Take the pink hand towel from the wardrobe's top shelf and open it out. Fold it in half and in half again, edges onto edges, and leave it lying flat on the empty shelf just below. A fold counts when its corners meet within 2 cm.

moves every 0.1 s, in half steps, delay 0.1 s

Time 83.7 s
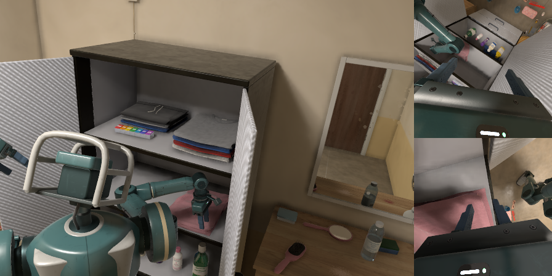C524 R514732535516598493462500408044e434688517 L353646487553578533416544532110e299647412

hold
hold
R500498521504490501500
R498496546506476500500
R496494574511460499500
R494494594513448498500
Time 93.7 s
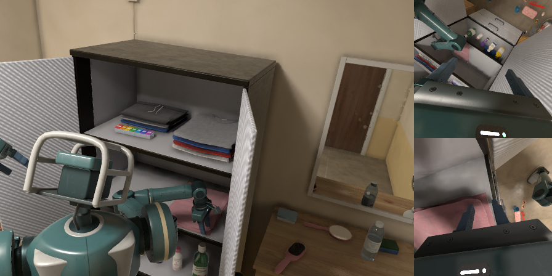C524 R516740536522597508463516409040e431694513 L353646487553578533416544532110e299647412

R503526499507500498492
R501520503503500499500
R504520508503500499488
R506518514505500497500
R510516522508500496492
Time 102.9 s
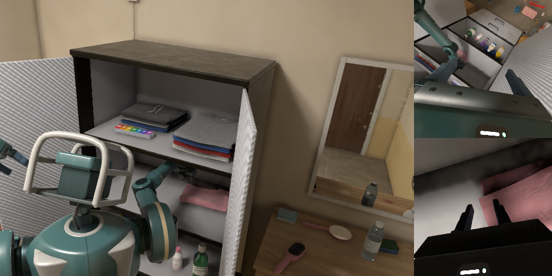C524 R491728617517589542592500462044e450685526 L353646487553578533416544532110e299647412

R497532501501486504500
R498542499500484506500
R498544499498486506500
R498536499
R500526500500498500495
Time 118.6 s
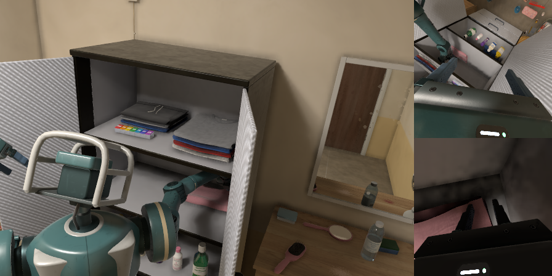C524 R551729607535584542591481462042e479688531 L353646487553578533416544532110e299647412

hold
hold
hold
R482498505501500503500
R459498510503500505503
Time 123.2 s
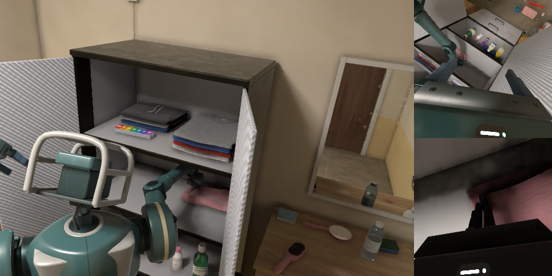C524 R501737621515588545592504462005e460688528 L353646487553578533416544532110e299647412

R498456506504500493500
R498460506504500493500
R499476504
R499490502
hold
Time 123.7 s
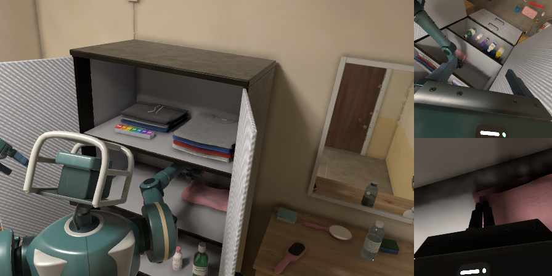C524 R501729622519586548592501462005e457686528 L353646487553578533416544532110e299647412

hold
hold
R501502517503500499500
R504506535506500495500
R507512540505500489500
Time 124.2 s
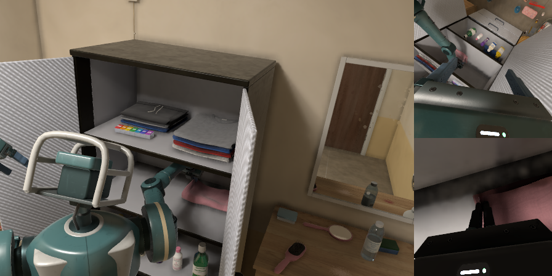C524 R501730625520585549592500462005e460685529 L353646487553578533416544532110e299647412

R506518533503500482500
R505526516499500477500
R504532501498500474510
R501522498499500483508
R496508501500500494517
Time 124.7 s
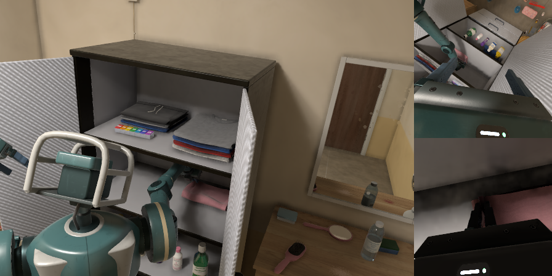C524 R502736629535580549591484462013e465690529 L353646487553578533416544532110e299647412

R493500502499500502500
R491498501501500504519
R493492502503500505500
R496484501503500509509
R503466497505500516500
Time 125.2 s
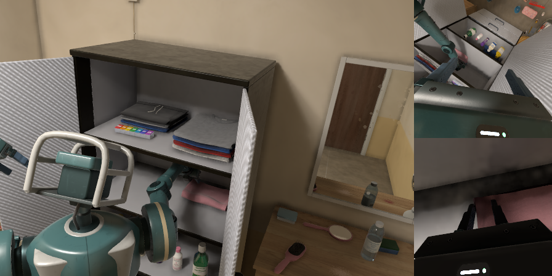C524 R500734630532580550591488461044e464689529 L353646487553578533416544532110e299647412

R519452487504500520500
R556462469498500512500
R589482454494500500500
R609498446492500493500
R608502448491500489500
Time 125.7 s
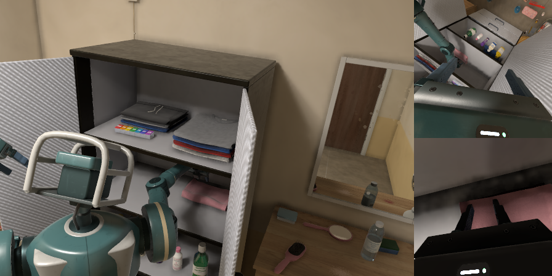C524 R517727621526583549592494462043e464685530 L353646487553578533416544532110e299647412

R608502448491502489500
R605504451491502489500
R598504455491500489500
R588504460492500491500
R566504470494500494500
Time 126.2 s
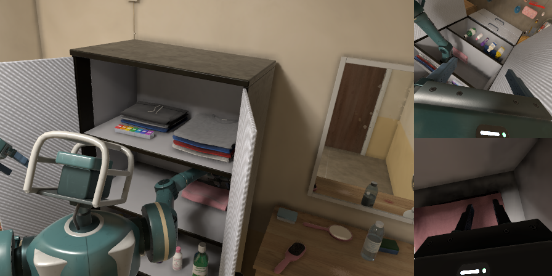C524 R543728609534584542591482462043e473687531 L353646487553578533416544532110e299647412

R546504479495502494500
R520502489
R505500497
hold
hold
hold
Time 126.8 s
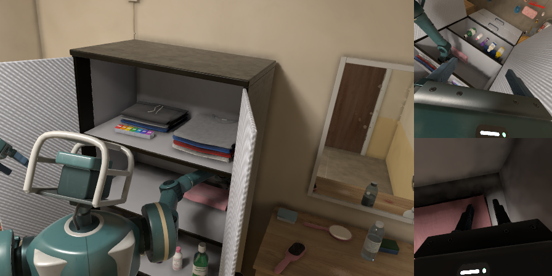C524 R549728606537584540590479462043e477688531 L353646487553578533416544532110e299647412

hold
hold
R497500501
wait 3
R503514503501500509500
R508528507503498518500
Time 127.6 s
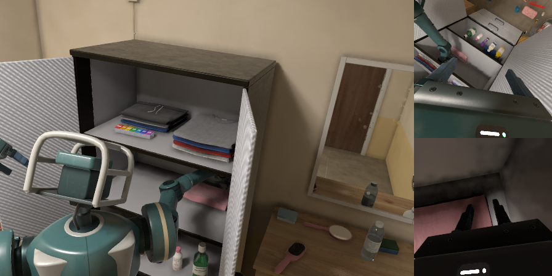C524 R549729607535584541590481462043e477688531 L353646487553578533416544532110e299647412

R512538508504500520500
R510538507505500518500
R505532506503500511500
R501524503501500504493
R497514501
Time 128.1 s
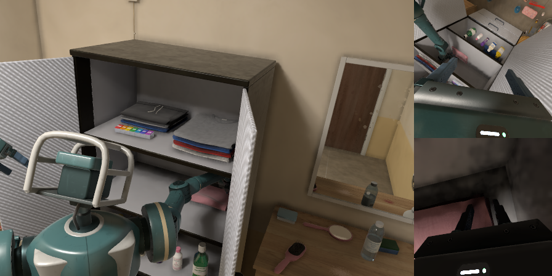C524 R551738608524587543592494462037e486688530 L353646487553578533416544532110e299647412

R493506502499500497490
R492502504
R492502504497500495494
R492502504
R493502502497500495494
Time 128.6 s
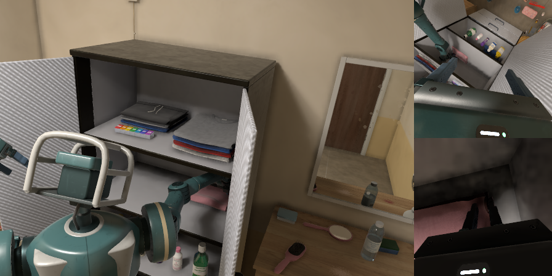C524 R549738609526587542592491462023e485689530 L353646487553578533416544532110e299647412

R493502502498500493500
R495502503497500491494
R492502504496500492500
R492504504496500492496
R492504504497500495500
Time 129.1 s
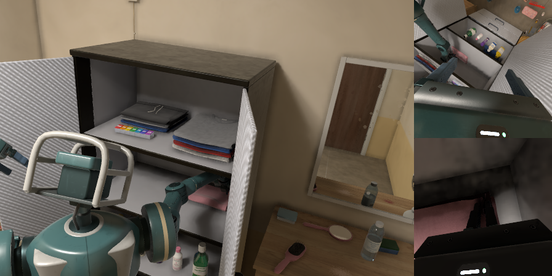C524 R547738610532586540591484462007e482690530 L353646487553578533416544532110e299647412

R493504502
R495504503
hold
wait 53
R497502501
R505492497502498501500
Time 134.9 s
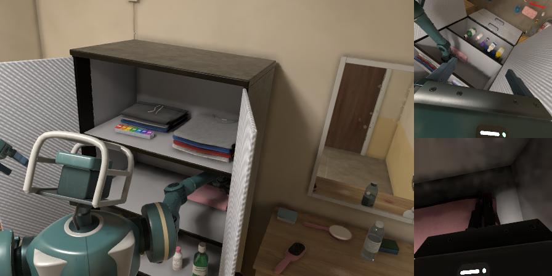C524 R547738610533586539591482462007e481690530 L353646487553578533416544532110e299647412

R513484493503498499500
R516480490505500497500
R513482491
R508488496503500499500
R504496499
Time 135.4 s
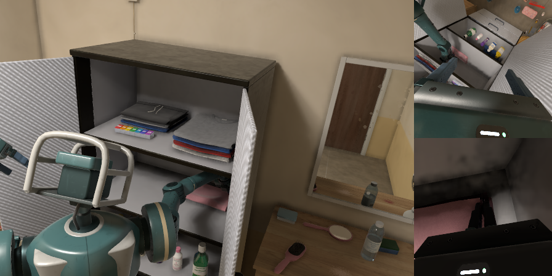C524 R549734608534584542591483462007e480689530 L353646487553578533416544532110e299647412

R502500501500500500495
hold
hold
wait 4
R503500499
hold
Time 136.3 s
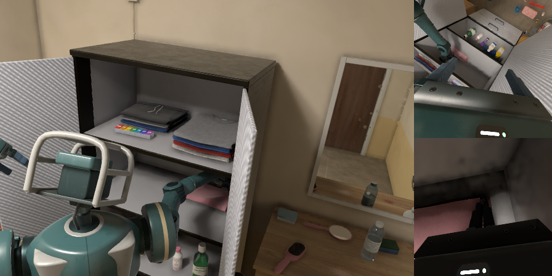C524 R550734608534584542591482462005e480689530 L353646487553578533416544532110e299647412

hold
hold
R502512501499500496500
R504520501499498491510
R504518499500498492506
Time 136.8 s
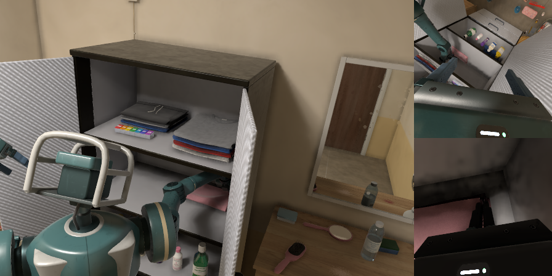C524 R550736608536584542591480463008e480691530 L353646487553578533416544532110e299647412

R507508498500500494514
R509502497
R512498495500500500520
R508494494
R504488495500500500509
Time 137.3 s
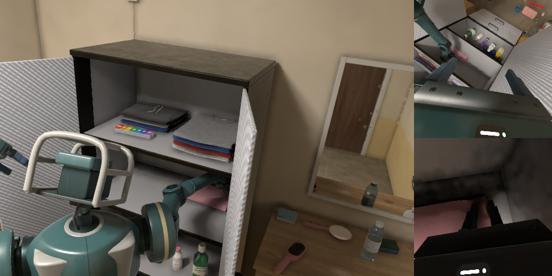C524 R553736607538583542590478463031e480692530 L353646487553578533416544532110e299647412

R497474495498500499500
R494462494497500501504e489490501
R492460493
R494470494
R497484497
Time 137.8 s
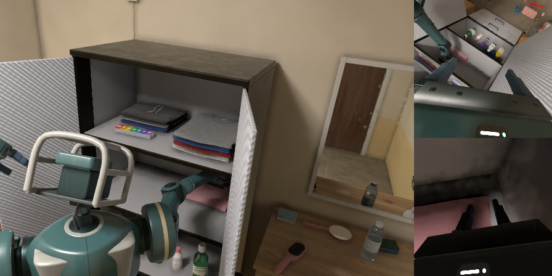C524 R551729606537583541590478463042e477689530 L353646487553578533416544532110e299647412

hold
R500500500
hold
R502502501498502499492
R508514500496502501500
R516526501494502500488
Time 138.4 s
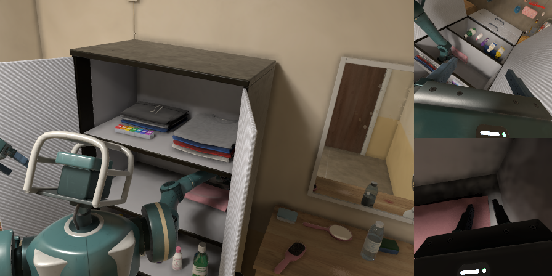C524 R552729606538584539590477463034e479689530 L353646487553578533416544532110e299647412

R520534502494502500500
R516536503
R510532501498502499500
R502524501500500500493
R497514501501500504500
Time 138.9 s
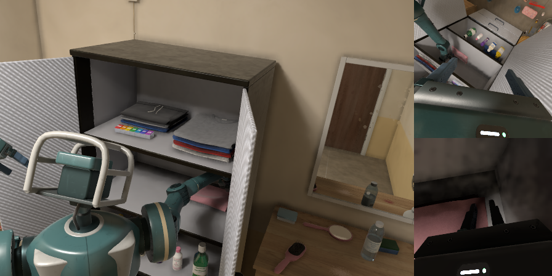C524 R555736606539585536589476462024e484691530 L353646487553578533416544532110e299647412

R492506504503500509493
R492502504
R493502502501500503495
R492504504499500497500
R492502504497500491495
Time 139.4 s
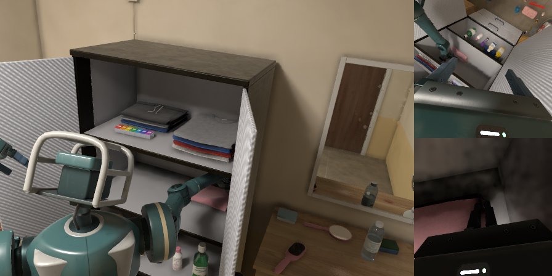C524 R553738607535586537590479462008e484691530 L353646487553578533416544532110e299647412

R492502504
R496502501499500497500
hold
R499500502
R497494503502500501500
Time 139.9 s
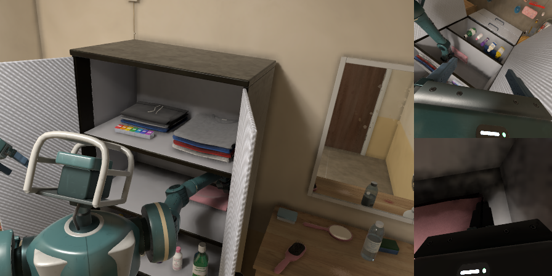C524 R552738607538585536589476462003e483692530 L353646487553578533416544532110e299647412

R496486505504498499500
R494484506504498499500
R496484507504500501500
hold
hold
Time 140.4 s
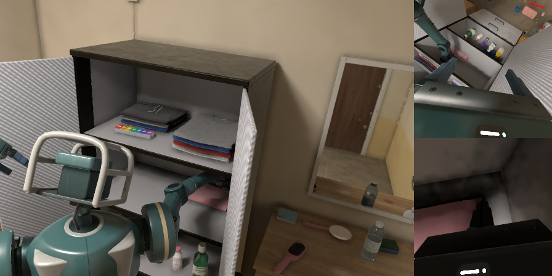C524 R551734608538584539590477462003e482690530 L353646487553578533416544532110e299647412

R500500500
hold
R500502500
R497510503503500499500
R494518506505498497511
R499514504
R507504498500500500522
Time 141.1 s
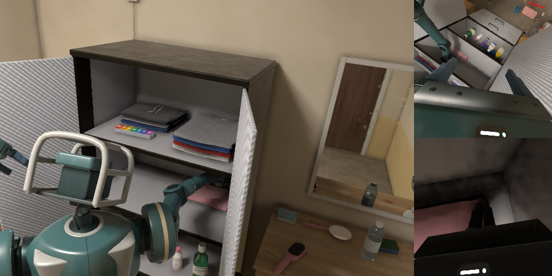C524 R551737609538583541590477462014e481692530 L353646487553578533416544532110e299647412

R513496493
R510494495500500500514
R502480492500500500500
R493462489497500501506
R488458490
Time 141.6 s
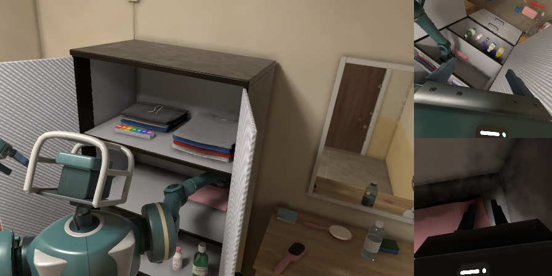C524 R552731607538583540590477462042e480690530 L353646487553578533416544532110e299647412

R492464491
R497480495
hold
hold
hold
R488498484502500501505
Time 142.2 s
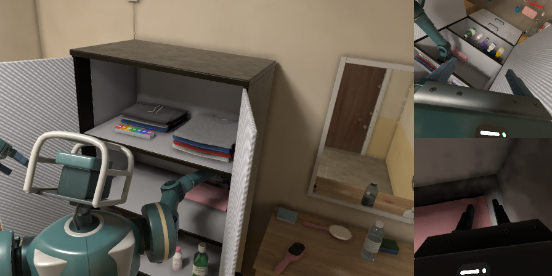C524 R551728606538584540590477462042e478688531 L353646487553578533416544532110e299647412

R476494463505500504515
R458490439511500505500
R446488416513500506516
R438488403513498506500
R436488396513498506513
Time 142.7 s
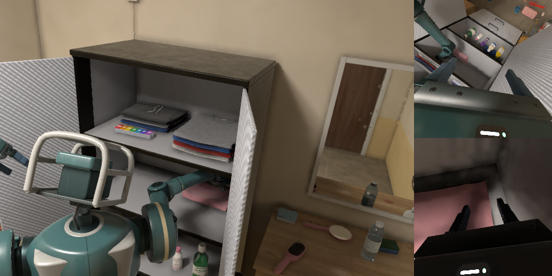C524 R541725592534581547591484461069e456691527 L353646487553578533416544532110e299647412

R434490394510500507500
R433492391508500509512
R434494390505500510500
R437494391503500509510
R442496396501500511500
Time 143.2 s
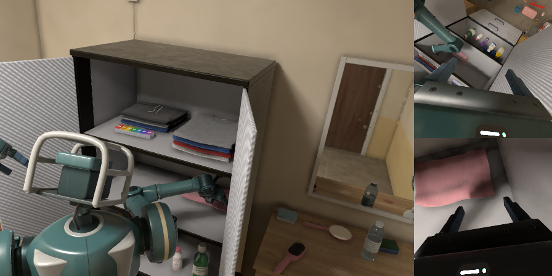C524 R523722560528579555592495461097e435691517 L353646487553578533416544532110e299647412

R450496411500500508503
R462498434500500506500
R475500459499500504500
R488500479
hold
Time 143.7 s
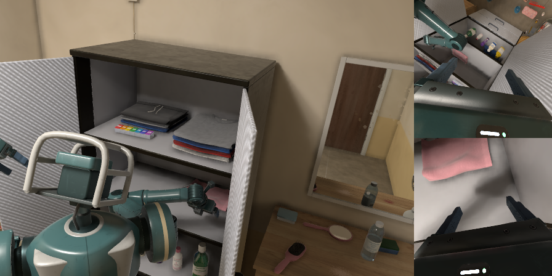C524 R514721545524580555592499461100e427691511 L353646487553578533416544532110e299647412

R500500500
hold
hold
hold
hold
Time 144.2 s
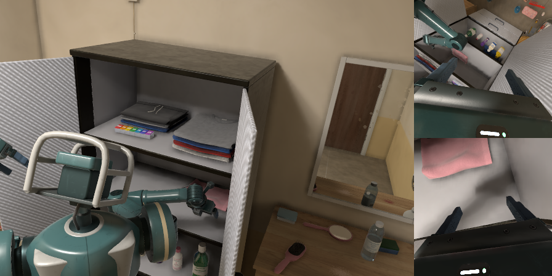C524 R514721545524580555592499461100e427691511 L353646487553578533416544532110e299647412

hold
hold
hold
hold
hold
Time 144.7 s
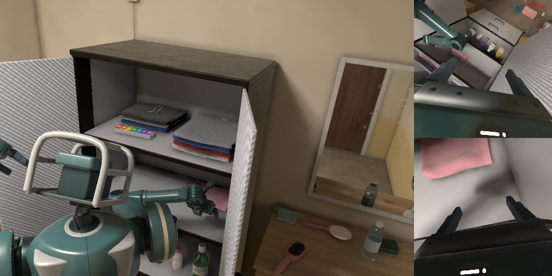C524 R514721545524580555592499461100e427691511 L353646487553578533416544532110e299647412

done
